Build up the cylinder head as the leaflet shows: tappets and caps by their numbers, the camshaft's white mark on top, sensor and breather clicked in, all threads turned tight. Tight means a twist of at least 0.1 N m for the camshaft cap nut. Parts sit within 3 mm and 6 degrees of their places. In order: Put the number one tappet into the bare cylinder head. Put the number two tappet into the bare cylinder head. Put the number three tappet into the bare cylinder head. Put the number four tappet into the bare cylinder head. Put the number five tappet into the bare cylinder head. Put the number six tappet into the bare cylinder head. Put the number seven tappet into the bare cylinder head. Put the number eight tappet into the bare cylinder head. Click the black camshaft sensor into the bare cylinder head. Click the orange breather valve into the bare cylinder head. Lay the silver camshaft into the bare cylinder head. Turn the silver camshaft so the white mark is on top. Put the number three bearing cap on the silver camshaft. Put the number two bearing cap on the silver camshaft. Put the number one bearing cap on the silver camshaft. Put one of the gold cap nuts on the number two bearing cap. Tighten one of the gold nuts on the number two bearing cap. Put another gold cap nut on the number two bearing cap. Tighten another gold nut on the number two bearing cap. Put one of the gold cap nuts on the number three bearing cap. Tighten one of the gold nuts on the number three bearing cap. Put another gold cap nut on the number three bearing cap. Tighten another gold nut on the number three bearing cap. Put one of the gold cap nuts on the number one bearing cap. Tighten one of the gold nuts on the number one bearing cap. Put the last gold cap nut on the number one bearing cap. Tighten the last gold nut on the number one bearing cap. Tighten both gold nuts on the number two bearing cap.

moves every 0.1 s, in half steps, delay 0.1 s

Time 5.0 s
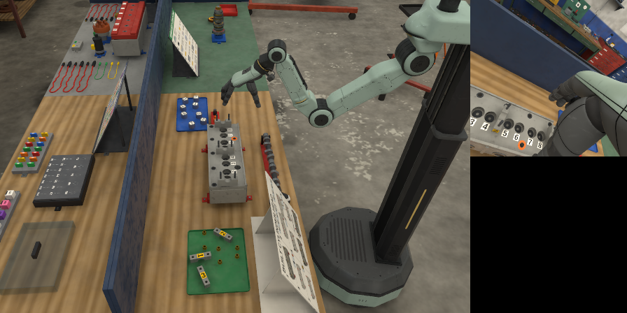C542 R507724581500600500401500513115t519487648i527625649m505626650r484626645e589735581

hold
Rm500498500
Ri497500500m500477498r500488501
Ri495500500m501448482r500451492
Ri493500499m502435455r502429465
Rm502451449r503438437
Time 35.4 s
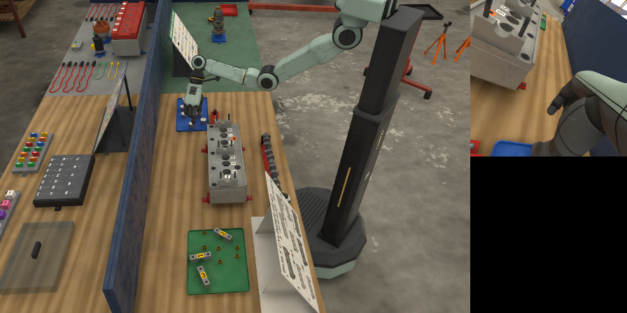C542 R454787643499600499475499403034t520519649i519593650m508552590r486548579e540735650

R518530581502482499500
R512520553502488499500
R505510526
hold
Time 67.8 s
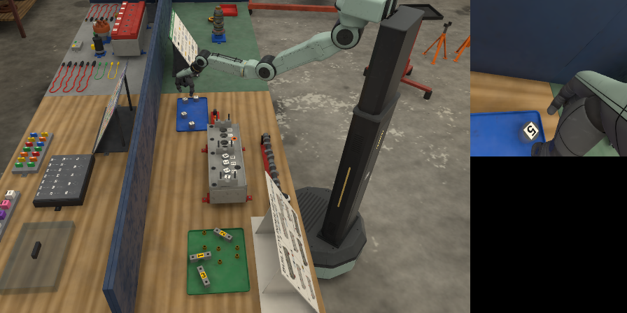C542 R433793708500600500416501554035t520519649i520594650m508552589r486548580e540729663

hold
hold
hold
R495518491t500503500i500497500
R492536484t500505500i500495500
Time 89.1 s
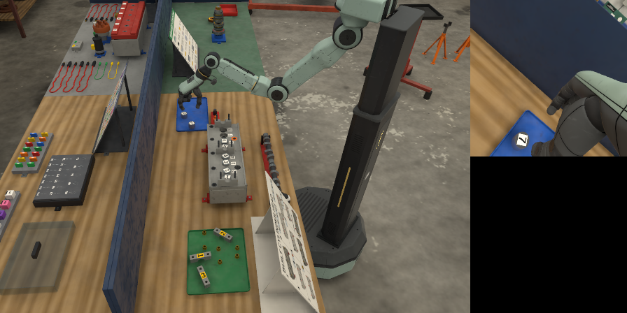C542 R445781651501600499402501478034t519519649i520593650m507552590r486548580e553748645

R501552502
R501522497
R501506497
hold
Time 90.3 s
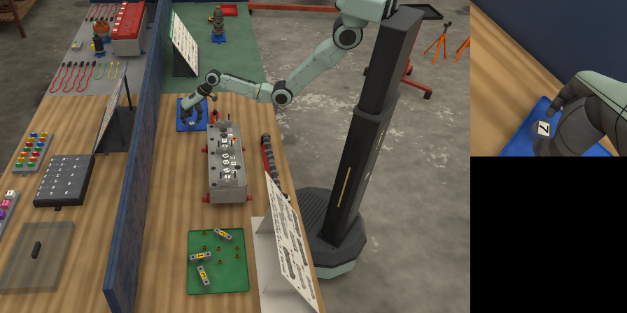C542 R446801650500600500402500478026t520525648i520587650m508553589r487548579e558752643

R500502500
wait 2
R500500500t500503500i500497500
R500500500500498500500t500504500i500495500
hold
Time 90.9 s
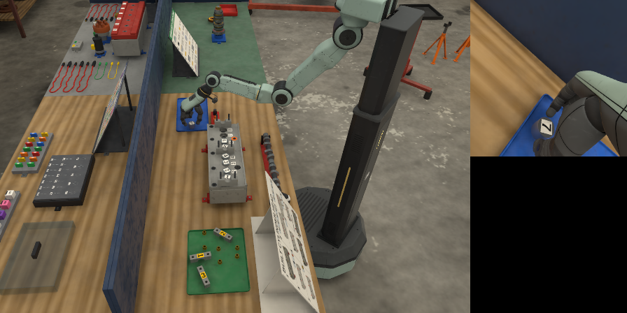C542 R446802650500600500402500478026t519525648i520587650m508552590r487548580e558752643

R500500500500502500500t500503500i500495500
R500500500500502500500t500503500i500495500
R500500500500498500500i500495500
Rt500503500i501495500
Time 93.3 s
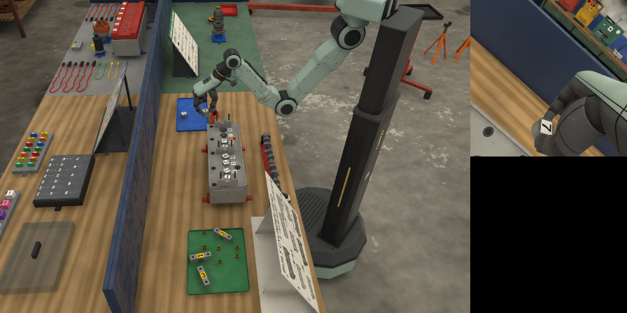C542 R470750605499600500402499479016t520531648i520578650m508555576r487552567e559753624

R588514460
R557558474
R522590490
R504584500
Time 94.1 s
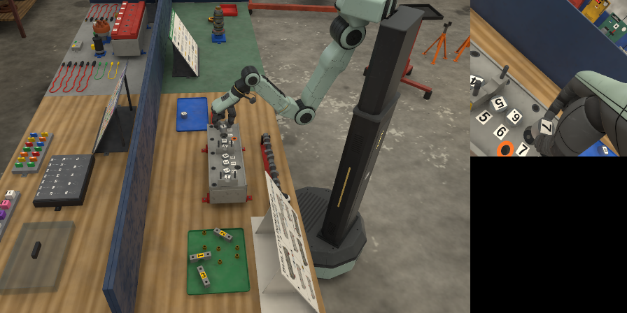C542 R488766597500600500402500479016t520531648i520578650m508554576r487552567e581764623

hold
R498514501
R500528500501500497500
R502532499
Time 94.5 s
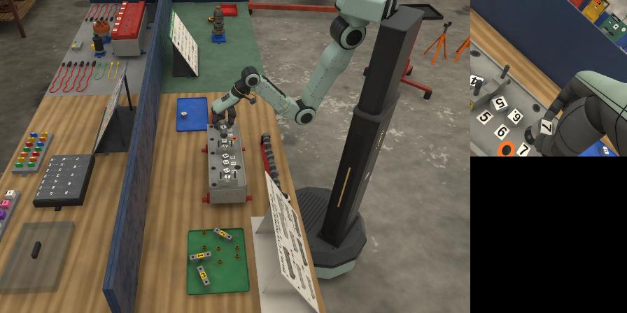C542 R488767596500600500402500479016t520531648i520578650m508554576r487552567e581764623

R502526499499500498500
R500520500
R500516500
R500508500
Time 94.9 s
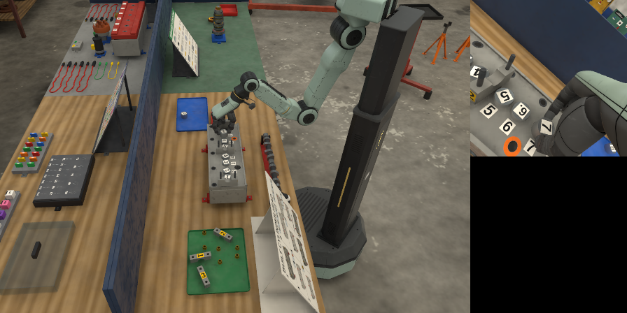C542 R488774596502600500402502479016t520531648i520578650m508554576r487552567e584765623

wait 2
Rt501512497i502489497
Rt500499500i500499500
Ri500501500
R500500500500498500500
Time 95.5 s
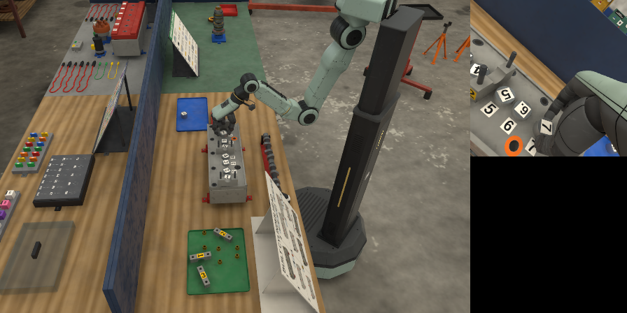C542 R488775596502600500402502479017t520530648i521579650m508554576r487552567e585765624

Rt500500499i500501500
R500500500500500500500t500499500i500501500
Rt500495500i499505500m500500501r500500501
Rt500492501i499510500m500499506r500498505
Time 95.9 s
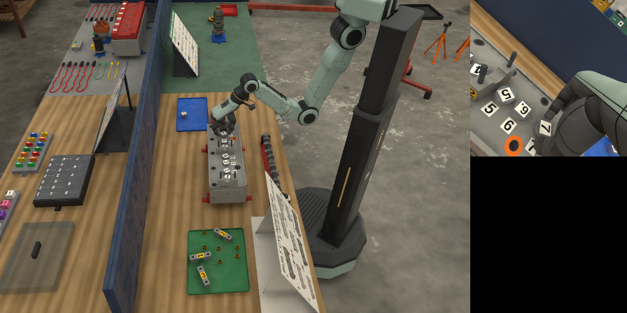C542 R488775596502600500402502478020t520529648i520580650m508554576r487552567e584765624

Rt500494500m500499507r500499506
Ri500507500m500500507r500499506
Rt500499500i500504500m500500507r500499506
R500496500i500502500m500499506r500498505
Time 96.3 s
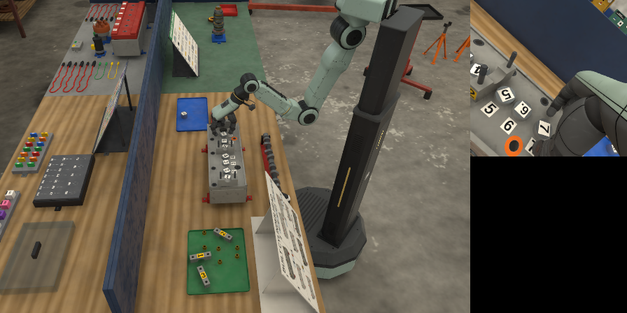C542 R488775596502600500402502478031t519522648i519590650m508554582r487551573e584765624

R500478500t500497500i500503500m500499505r500498505
R500452500i500502500
R500420500t500498500i500501500
R496402506502498499500
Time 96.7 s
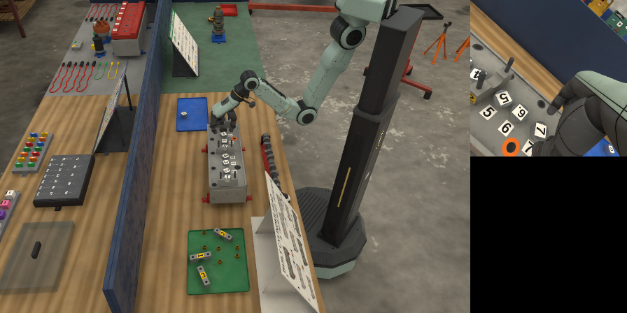C542 R488769596502600500402502478034t519520648i520593650m508553589r487548579e582764623

R476416533507490502500
R453446563512480504500
R439482583512476504500
R434508591512476504500
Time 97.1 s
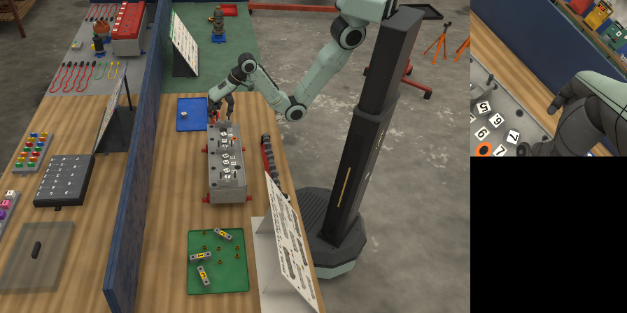C542 R483752603500600505404501470035t519519649i520593650m508553589r487548579e568758623

R433522594510478505500
R434528591508480505500
R434532591509482507500
R435534593509482507500
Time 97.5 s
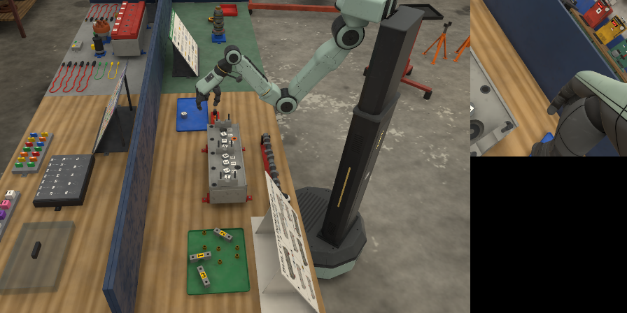C542 R468756624496599512411502454035t519519649i520593650m508553589r487548579e560754633

R435536593509480507500
R436538591510480509500
R437542588510482509500
R438546585508480510500
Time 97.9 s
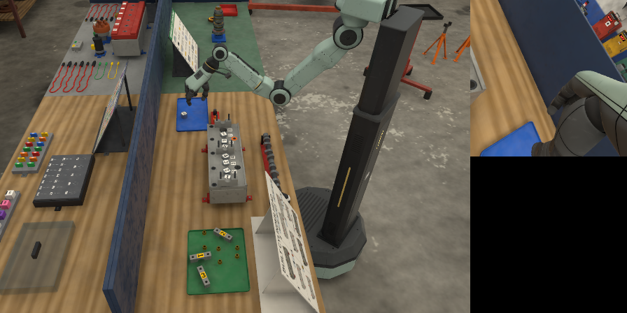C542 R453764644489598518419501442035t519519649i520593650m508553589r487548579e554749642

R441554582508480510500
R448564577509480512500
R456576564509480512500
R466584551509480512500
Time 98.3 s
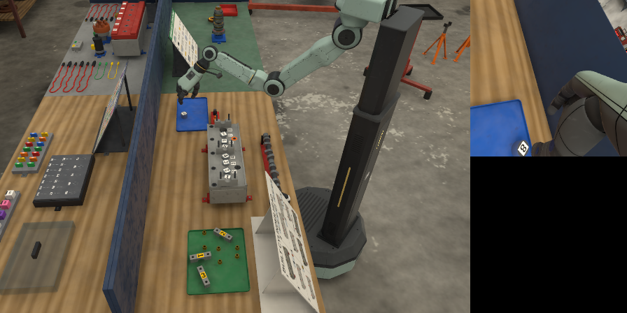C542 R440776662480596521429501430035t519519649i520593650m508553589r487548579e548743651

R478576532508482510500
R490562514505488507500
R497540503502494506500
R500516500
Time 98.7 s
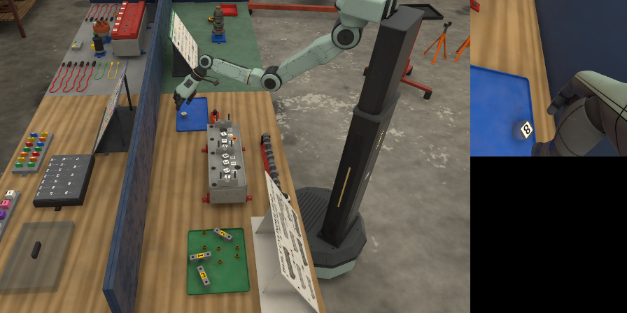C542 R434791670472593522438500421035t519519649i520593650m508553589r487548579e546739656

hold
hold
R501520497t500501500
R503540497t500504500i500496500
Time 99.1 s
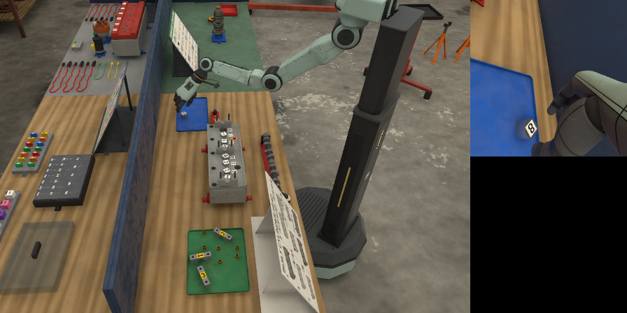C542 R434793671470593522439499421035t519519649i520593650m508553589r487548579e546740656

R503544497t500505500i500495500
R502536499t500505500
R500520500500498500500t500504500i500496500
Rt500504500i500496500
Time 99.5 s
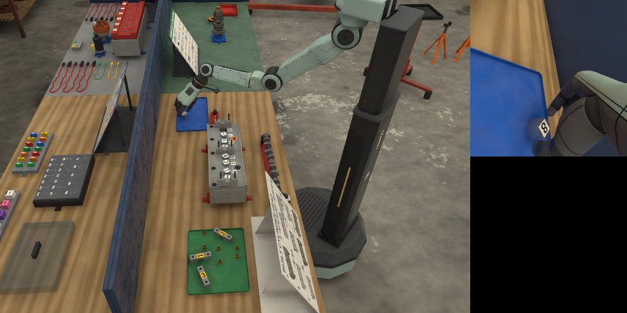C542 R434802670470593522439500421029t519523649i520589650m508553589r487548579e547740655

Ri500496500
R500500500500502500500t500504500i500496500
Rt500504500i500496500
Rt500504500i500496500
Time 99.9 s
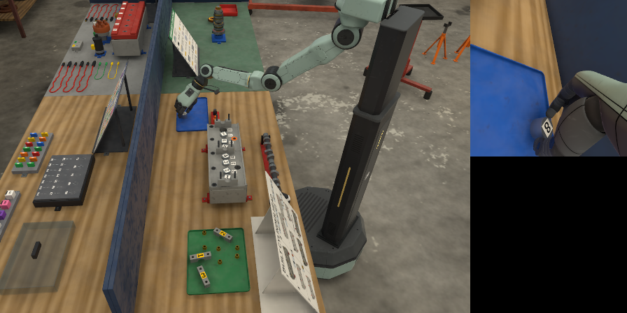C542 R434803670470593522439500421023t519527649i520585650m508553589r487548579e546739655

Rt500504500i500496500
Rt500504500i500495500
Rt500501500i500499500
Rt500508498i501491498m500500499r500500499
R502498499500502500500t502517495i503483495m500500496r500500496
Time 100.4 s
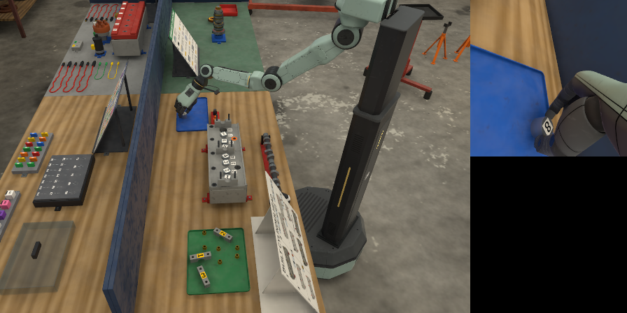C542 R434803670470593522439500421018t519531649i520582650m508553589r487548579e546739655

R502484499t502523493i503478493
R500468500500498500500m500500496r500500496
R500458500t502522494i503478494m500500496r500500497
R500454500500500500500m500500496r500500497
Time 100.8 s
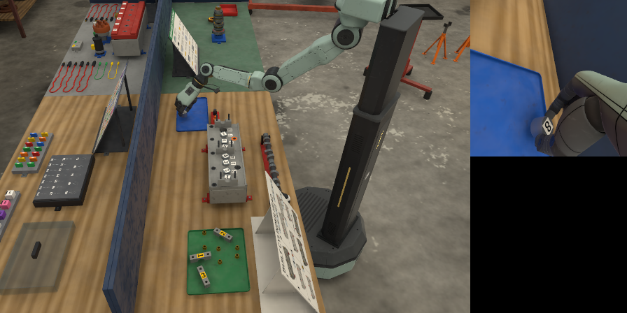C542 R434799670470593522439500421015t519533648i520580650m508553585r487549576e547740655

R504442494500508500500m500500496r500500497
R510430488500514500500m500500496r500501497
R520426473500518500500
R526428462500518500500m500500497r500501497
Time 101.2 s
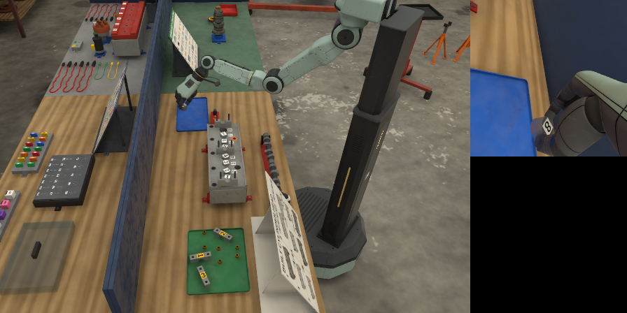C542 R435787669471593524435499424015t519532648i520580650m508553580r487549572e549742654

R534430453501520497500m500501497r500501497
R544434442501522497500
R552440433500524500500
R558444422500524500500r500502499
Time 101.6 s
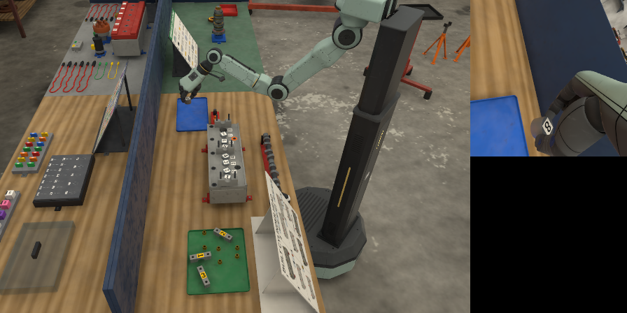C542 R443771659475593529424500435016t519532648i520580650m508554576r487550568e554749646

R564448416499522498500
R568452414499522498500
R567456412499524498500
R567460412501524497500
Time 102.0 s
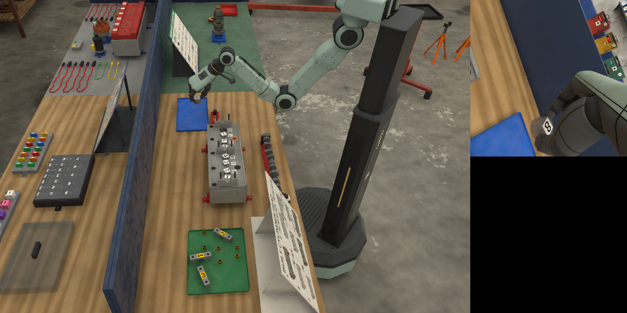C542 R457759642480593532414499449016t519532648i520580650m508554576r487552567e562755636

R569462412501522497500
R570464409499524498500
R570472409499526498500
R570484407501528497500
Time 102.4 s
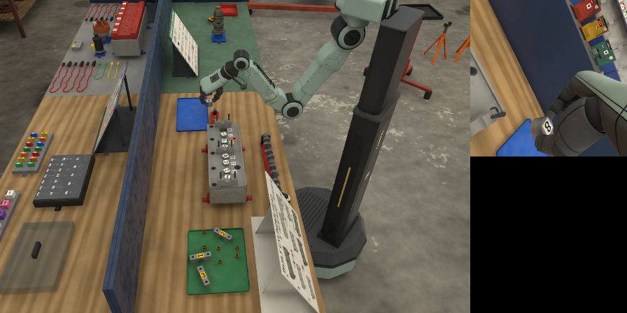C542 R473751623486593535406499466016t519532648i520580650m508554576r487552567e567758625

R564506414501528497500
R543550443499522498500
R519586476499512498500
R504582494
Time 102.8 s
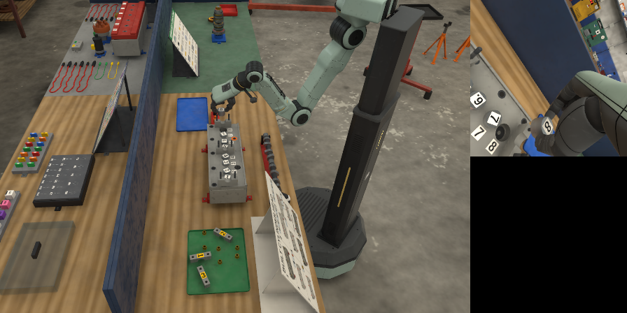C542 R486753606493593537401499485016t519532648i520580650m508554576r487552567e575761616

R500556500
R500528500500500500500
hold
hold
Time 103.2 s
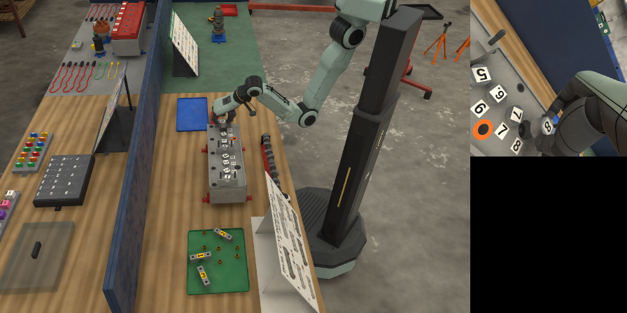C542 R487766606495593537401500487016t519532648i520580650m508554576r487552567e583764618

hold
R503514501498500501500
R504528500499500503500
R504530499500500504500
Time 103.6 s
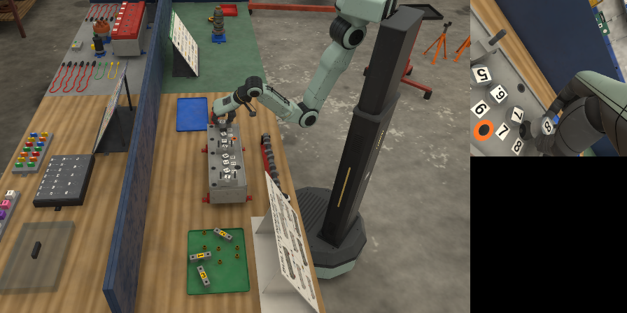C542 R487768606495593537401500487016t519532648i520580650m508554576r487552567e584764618

R504526499
R502522499
R500516500
hold
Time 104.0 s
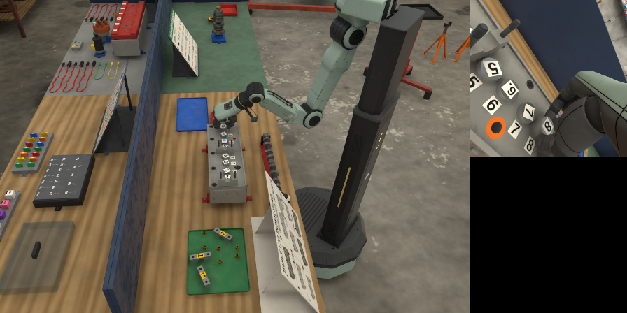C542 R488773605493593537401498487016t519532648i520580650m508554576r487552567e588766620

hold
hold
Rt502511497i502489497
R500500500500502500500t501500500i500499500
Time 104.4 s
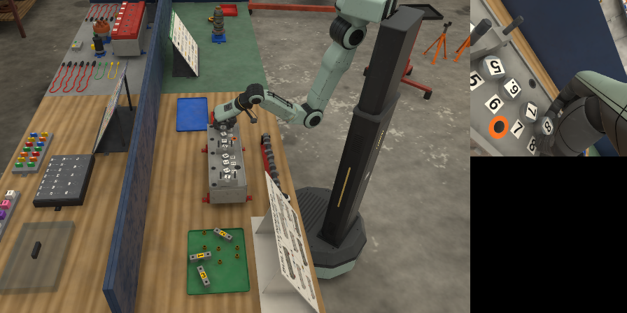C542 R488775605493593537401498487016t519532648i520580650m508554576r487552567e589766620

R500500500500500500500t500499500i500501500
R500500500500496500500
R501502502500498500500t500499500i500501500
hold
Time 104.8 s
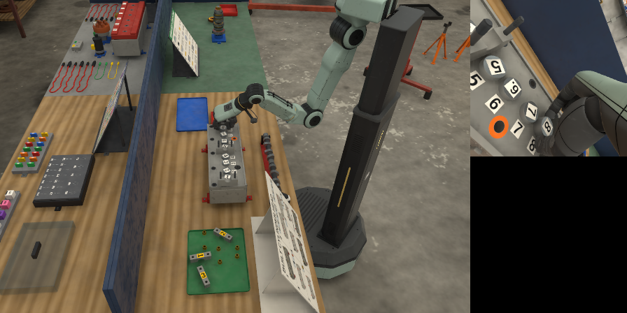C542 R488775605493593536401498486019t519530649i520582650m508554576r487552567e589766620

Rt500495500i499504500m500500501r500500501
Rt500490500i499508500m500499506r500498505
R500500500t500488500m500500507r500499506
Rt501489500m500500507r500499506
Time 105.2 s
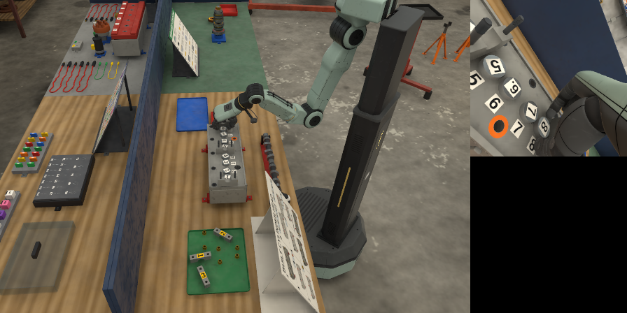C542 R488775605493593537401498486026t519525648i519588650m508553579r487551570e589766620

Rt501493500m500500507r500498507
R500498500t501503501i501497500m500499507r500498508
R499480503t500507501i500494500r500498506
R499454503t500507500i500494500
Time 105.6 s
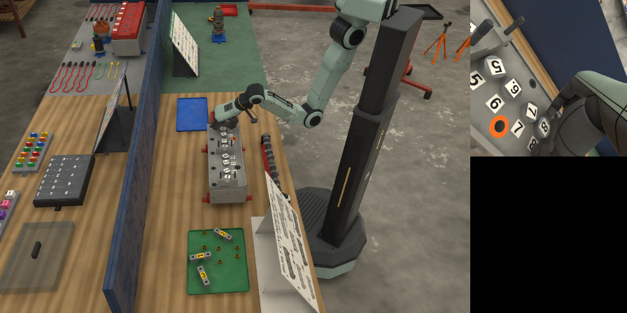C542 R488774605493593537401498486033t520519649i520589650m508553588r487548579e589766620

R500422500t500506500
R500402504498500501500t500503499i500497499r500500499
R494424534493492498500t500507499i501492499m500500498r500501498
R485460568487484494500t500501500i500499500m499500500r500500499
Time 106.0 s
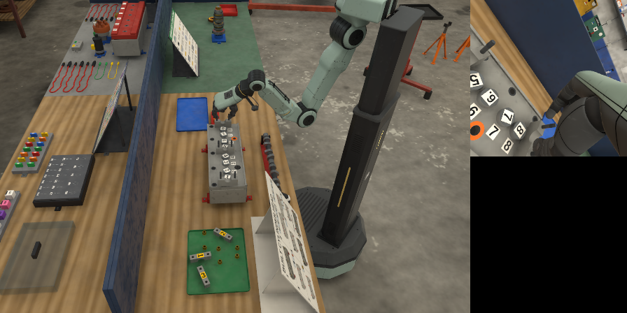C542 R487757607492593535401497485023t520526649i520584650m508552590r487548580e581763617

R482496588483482494500t500502500i500498500
R481522597483482496500t500499500i500504500m500500501r500500501
R482540599486484497500
R480546600488484496500
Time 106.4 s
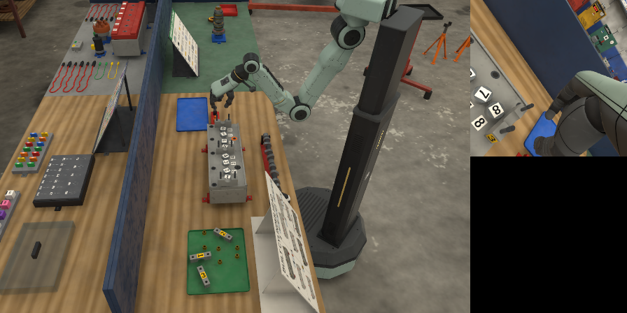C542 R483758626492597523404498472020t520528648i520582650m508552589r487548579e576762627

R479552602487484494500
R477556603487484494500
R477558603488484496500
R479558602490486495500
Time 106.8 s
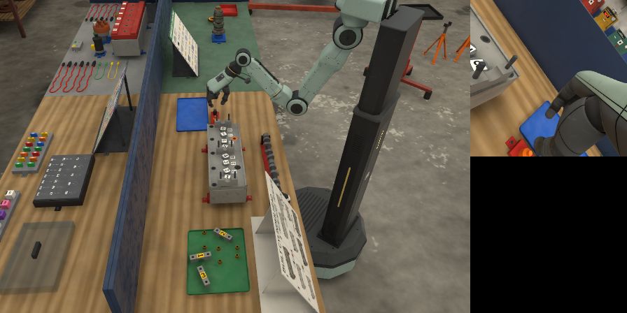C542 R478770648494599512408500460021t520528648i520584650m508552589r487549580e576762639

R480560600489486493500
R480560593489486493500
R482556582492486495500
R486546559494490496500
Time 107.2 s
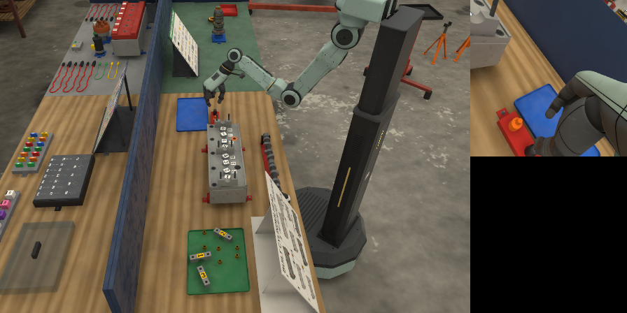C542 R474783668499600503413500450021t520528648i520584650m508552589r487549580e572758650

R494532534495494498500
R499514513
hold
hold
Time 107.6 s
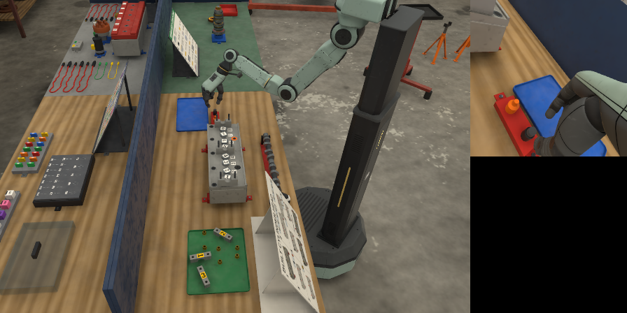C542 R473789675500600499416500446021t520528648i520584650m508552589r487549580e568755656

hold
R496494517500496500500
R491486538500492500500
R487478561500486500500
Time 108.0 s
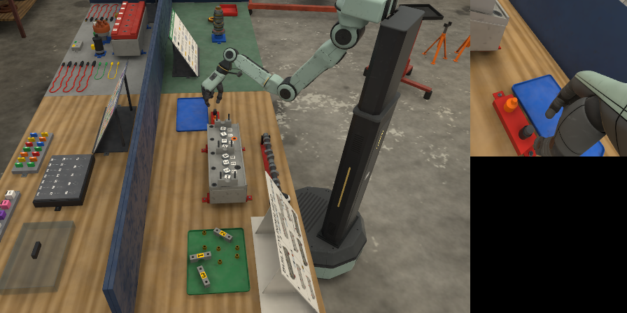C542 R472788677500600500417500445021t520528648i520584650m508552589r487549580e567754657

R483476575500482500500
R485476568500486500500
R490482547502490499500
R495490521
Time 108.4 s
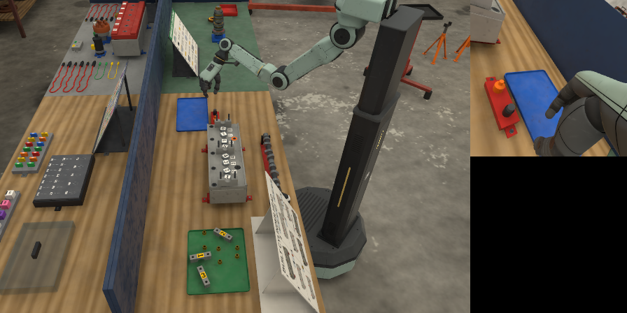C542 R469783692500600499423500436021t520528648i520584650m508552589r487549580e559745668

hold
hold
hold
R504506483
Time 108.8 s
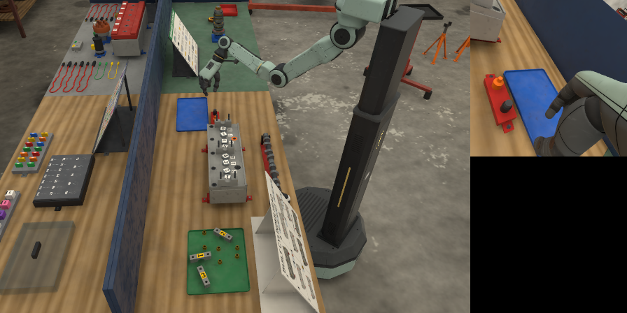C542 R468783693500600500424500435021t520528648i520584650m508552589r487549580e558743670

R508514465500498500500
R514522441500496500500
R517526425500496500500
R516522434
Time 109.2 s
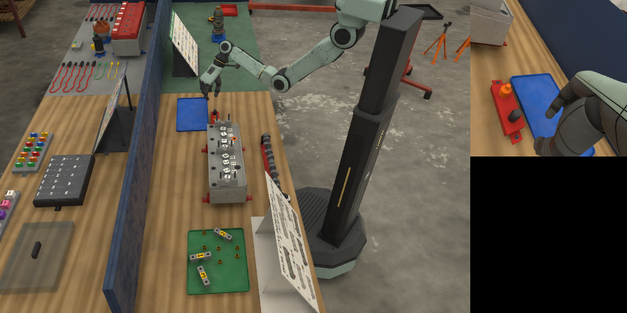C542 R471786684500600500425500433021t520528648i520584650m508552589r487549580e560747665

R511516455498498501500
R505508479
R502502495
hold
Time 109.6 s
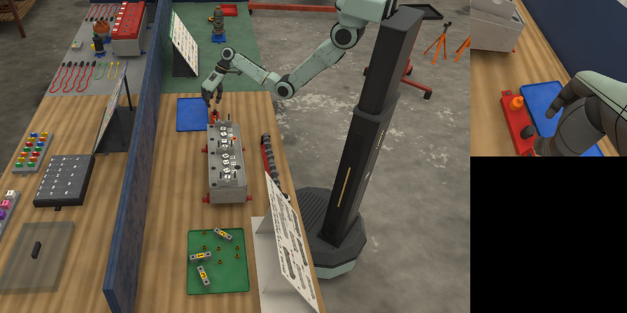C542 R473789675500600500426500433021t520528648i520584650m508552589r487549580e565752659

hold
R505518492t500501500
R512534487t500504500i500497500
R511540489
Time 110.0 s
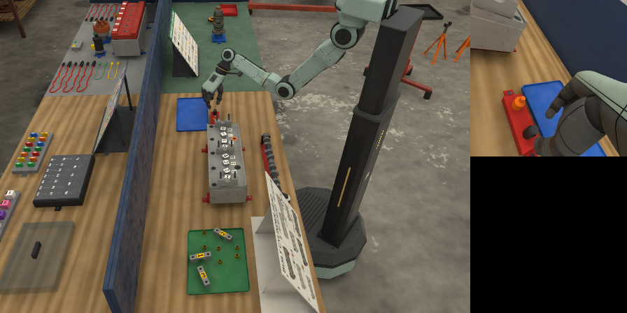C542 R474792674500600500426500433021t520528648i520584650m508552589r487549580e565753658

R505534496t500504500i500496500
R502522499t500503500i500496500
R500508500t500503500
Ri500496500
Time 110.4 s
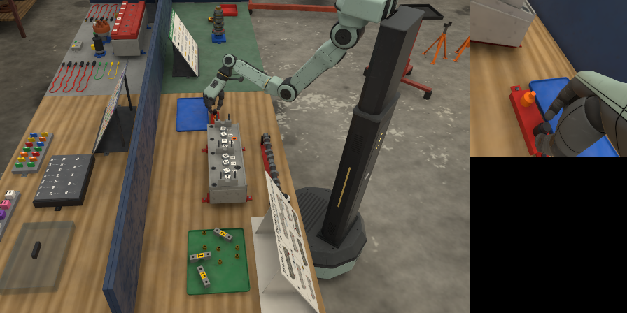C542 R475798673500600500426500433014t520533648i521580650m508552589r487549580e568755657

Rt499503500i500496500
Ri500496500
Rt500503500i501496500
Rt500503500i500496500
